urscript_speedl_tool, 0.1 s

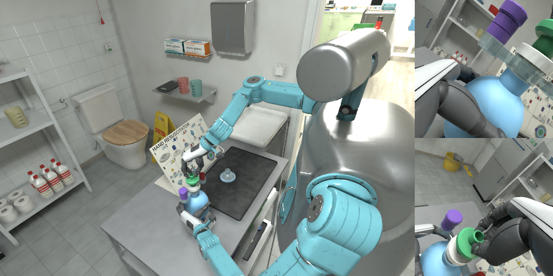R -99 625 657, -6 100 -6, -100 -5 7, 3, tips 16 37 123, 25 65 126, 6 44 122. L -106 782 645, 19 17 97, 98 0 -20, 96, tips 16 13 123, 21 -98 125, 5 -102 125. Base. Camera 936, -4 57 82, 100 7 0

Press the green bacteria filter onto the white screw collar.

speedl(in_tool([0.000, 0.000, 0.000, 0.00, 0.00, 0.00]), a=5) # right
rq_move(255) # right
set_thumb([0.000, 0.000, 0.000]) # right
set_index([0.000, 0.000, 0.000]) # right
set_middle([0.000, 0.000, 0.000]) # right
speedl(in_tool([0.000, 0.000, 0.000, 0.00, 0.00, 0.00]), a=5) # left
rq_move(36) # left
set_thumb([0.000, 0.000, 0.000]) # left
set_index([0.000, 0.000, 0.000]) # left
set_middle([0.000, 0.000, 0.000]) # left
set_base([0.000, 0.000, 0.00])
